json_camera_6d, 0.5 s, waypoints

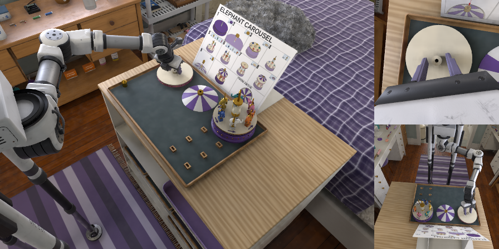R -58 -255 1242, 22 25 94, 86 40 -31, 44. Base. Camera 858, 0 -62 -79
{"arm": {"position": [-0.058, -0.255, 1.242], "rotation": [0.452, -0.883, 0.131, 0.864, 0.396, -0.310], "gripper": 0.044}, "base": [0.000, 0.000, 0.000]}

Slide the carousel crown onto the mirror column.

{"arm": {"position": [-0.058, -0.258, 1.238], "rotation": [0.451, -0.883, 0.131, 0.864, 0.396, -0.310], "gripper": 0.000}, "base": [0.000, 0.000, 0.000]}
